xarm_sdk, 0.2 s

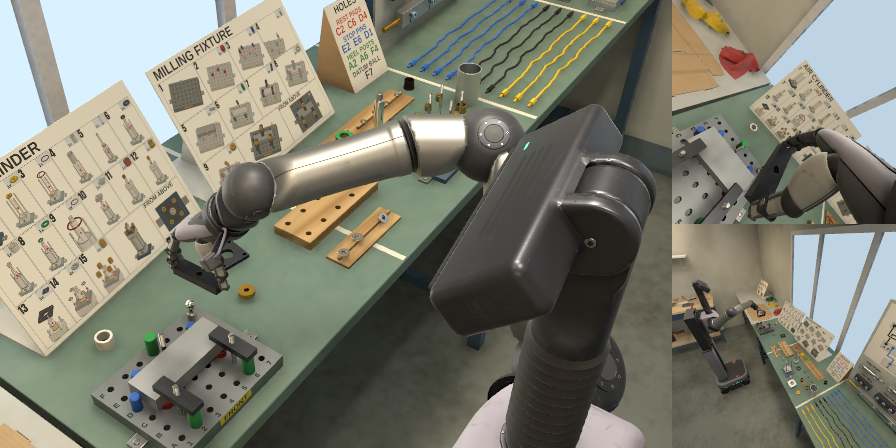R 570 -82 1070, 0 0 -100, 100 4 0, 74, tips 13 -2 104, 19 84 105, 5 84 105, -9 36 47. Base. Camera -36 446 1819, 44 -62 -65, -82 -57 -1
arm.set_servo_cartesian([569.8, -82.3, 1069.8, 179.9, 0.3, 92.2])
arm.set_gripper_position(779)
arm.move_thumb(12.7, -2.4, 104.3)
arm.move_index(19.3, 84.0, 105.0)
arm.move_middle(5.2, 84.0, 105.3)
arm.move_ring(-8.7, 35.8, 47.0)
base.move(0.0, 0.0, 0.0)

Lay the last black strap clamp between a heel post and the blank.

arm.set_servo_cartesian([600.5, -67.0, 1026.9, 179.5, 0.0, 91.2])
arm.set_gripper_position(625)
arm.move_thumb(14.1, 35.5, 100.4)
arm.move_index(18.9, 63.4, 106.2)
arm.move_middle(5.1, 66.1, 104.4)
base.move(-0.1, 0.2, 0.0)
